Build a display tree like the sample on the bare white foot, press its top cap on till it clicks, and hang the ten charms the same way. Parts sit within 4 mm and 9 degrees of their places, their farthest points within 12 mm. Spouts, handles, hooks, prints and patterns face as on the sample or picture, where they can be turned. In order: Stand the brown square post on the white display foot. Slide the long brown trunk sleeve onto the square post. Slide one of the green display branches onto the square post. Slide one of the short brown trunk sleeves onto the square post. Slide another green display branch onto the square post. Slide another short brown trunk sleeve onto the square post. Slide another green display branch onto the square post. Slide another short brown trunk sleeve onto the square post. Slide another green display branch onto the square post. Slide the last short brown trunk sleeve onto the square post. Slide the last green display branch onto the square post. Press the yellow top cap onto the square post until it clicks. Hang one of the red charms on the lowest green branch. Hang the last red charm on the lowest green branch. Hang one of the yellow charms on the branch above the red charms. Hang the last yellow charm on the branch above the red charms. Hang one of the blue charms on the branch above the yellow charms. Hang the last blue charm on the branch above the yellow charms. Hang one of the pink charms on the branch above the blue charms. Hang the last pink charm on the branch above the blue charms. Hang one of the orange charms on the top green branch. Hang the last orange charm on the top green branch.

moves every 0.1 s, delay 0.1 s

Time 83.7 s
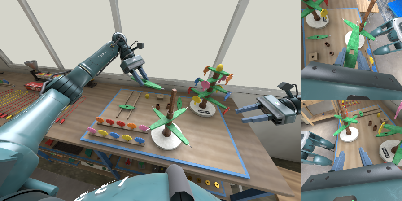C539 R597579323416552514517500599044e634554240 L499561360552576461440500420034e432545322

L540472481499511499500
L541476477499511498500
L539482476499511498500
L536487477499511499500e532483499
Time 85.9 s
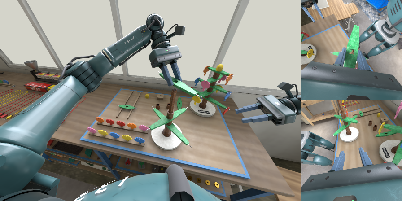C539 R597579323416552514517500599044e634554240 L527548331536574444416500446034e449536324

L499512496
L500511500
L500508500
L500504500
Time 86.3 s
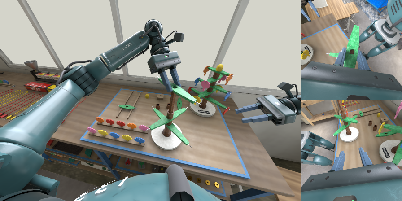C539 R597579323416552514517500599044e634554240 L526552328536574444416500446034e446539324

hold
hold
hold
L500507500
L500515499
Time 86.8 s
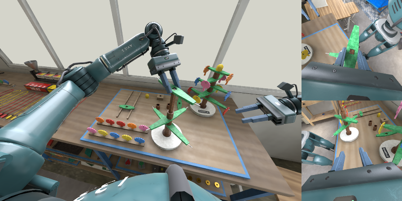C539 R597579323416552514517500599044e634554240 L526553328536574444415500447034e446540324

L499527499
L499535499
L500541499
L500542500
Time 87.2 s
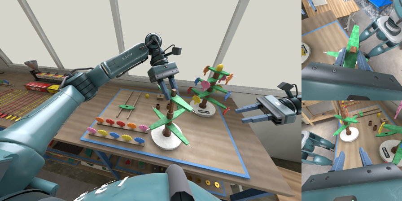C539 R597579323416552514517500599044e634554240 L526563328536574444415500447034e444545324

L500536500
L500527500501500500500
L500518500
L500512500
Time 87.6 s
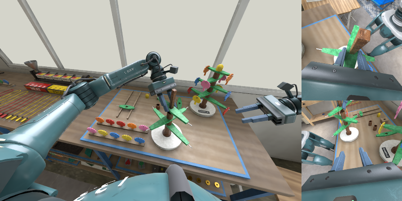C539 R597579323416552514517500599044e634554240 L526578327536574444415500447034e442553322

L500506500
L500502500
hold
hold
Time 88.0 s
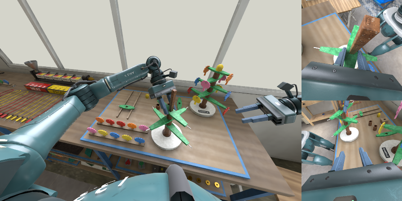C539 R597579323416552514517500599044e634554240 L526581327536575444415501447034e442555322

L500501500500500500511
hold
hold
hold
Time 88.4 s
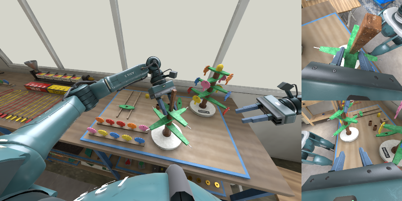C539 R597579323416552514517500599044e634554240 L526581327536575444415501447045e442555322

L499497503
L496491507
L491484513500498500500
L487480519500495500500
L484481522500492500500
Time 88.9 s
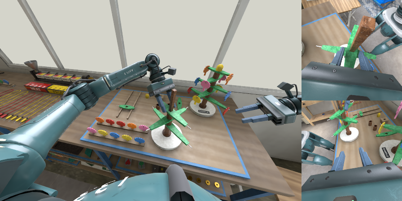C539 R597579323416552514517500599044e634554240 L524578330536575444416501446045e441553322

L484487522500490500500
L483494524500487500500e481493498
L480501529499483500500
L477506534499481500500
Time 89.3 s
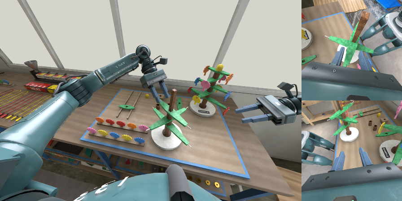C539 R597579323416552514517500599044e634554240 L517572340544575450424501435045e436549322

L477511538499481500500
L479515538500481499500
L481520537499480499500
L483524535499480498497
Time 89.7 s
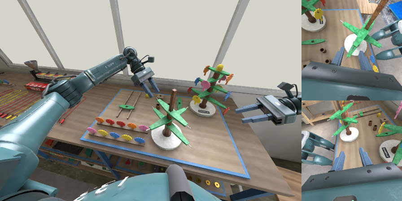C539 R597579323416552514517500599044e634554240 L508576355556574463445500417045e428550320

L486527533499480497500
L491531530499481496500
L496535528499481496500
L503540526499481495500
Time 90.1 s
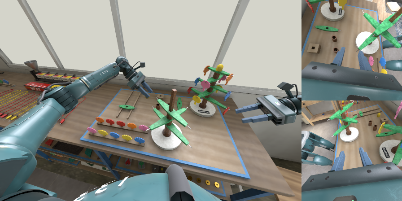C539 R597579323416552514517500599044e634554240 L502587368567571479470500405042e423555318

L508544524499481494500
L513545521499482494500
L516542517500484494500
L516535512500489496500
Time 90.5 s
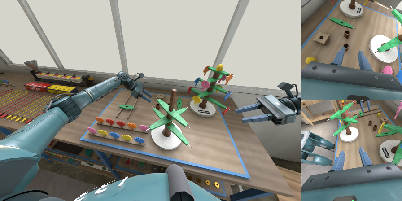C539 R597579323416552514517500599044e634554240 L505604378576565497496500400042e425565316

L513524506500494498500
L509513503
hold
L501501500
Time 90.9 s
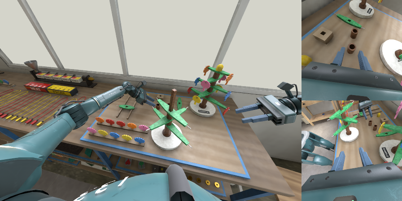C539 R597579323416552514517500599044e634554240 L510615381578562505507500400042e429571315

hold
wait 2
L505505499
L511511499
L516518499
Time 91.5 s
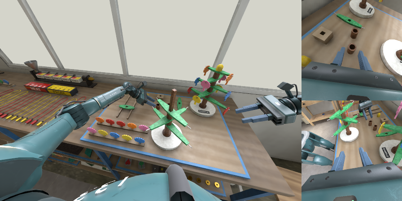C539 R597579323416552514517500599044e634554240 L511616381578562505507500400042e430571315

L517519500
L514517500
L510512501
L505506501
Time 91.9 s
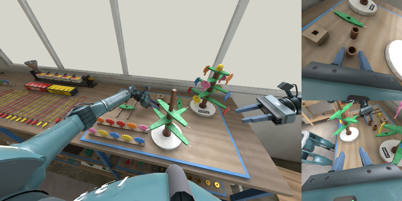C539 R597579323416552514517500599044e634554240 L518623381578562505507500400042e438574315

L502502500
hold
L500500500500500500460
hold
hold
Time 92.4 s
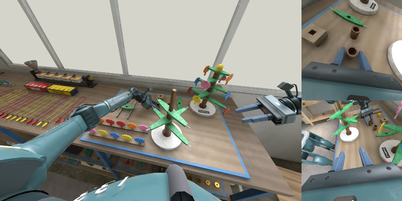C539 R597579323416552514517500599044e634554240 L519625381578562505507500400041e440574315

hold
hold
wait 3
L500492500
L500482499
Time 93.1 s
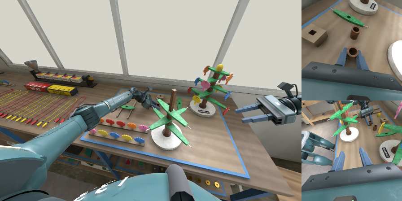C539 R597579323416552514517500599044e634554240 L519625381578562505507500400028e440574315

L502469496500502500500
L505460491500505500500
L509452484500509500500
L512450478500512500500
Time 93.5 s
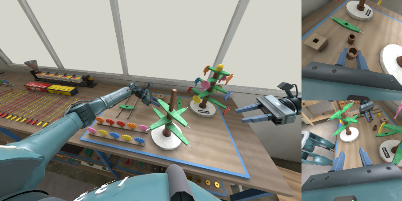C539 R597579323416552514517500599044e634554240 L520613380578562503504500400028e435570316

L514449475500514500500
L514449474500514500500
L514449473500515500500
L514450472500515499500
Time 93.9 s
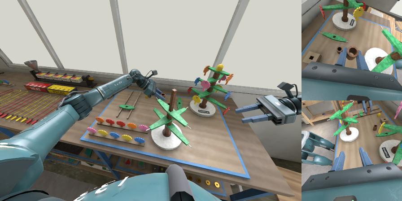C539 R597579323416552514517500599044e634554240 L525593370578562489486500401028e434562319

L515451470500516499500
L514452469500516499500
L514453467500515499500
L514455465499514499500
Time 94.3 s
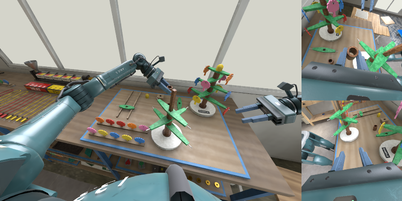C539 R597579323416552514517500599044e634554240 L531572358574562472465500406028e438553322

L512458461499514500500
L510461458500514500500
L507465455500514500500
L504470455500513500500e503487501
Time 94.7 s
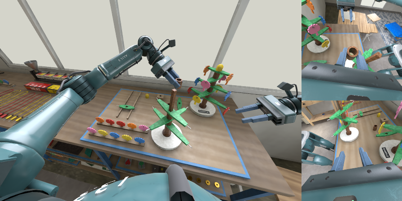C539 R597579323416552514517500599044e634554240 L536555342567561458447500415028e442546323

L499478461500511500500e500489501
L495486470500508500500
L491494483500505500500
L490500494
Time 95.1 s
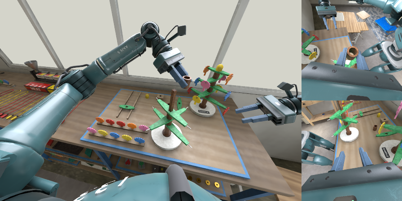C539 R597579323416552514517500599044e634554240 L536545326559562448434500425028e442542324

L493502499500501500500
L497501500
hold
hold
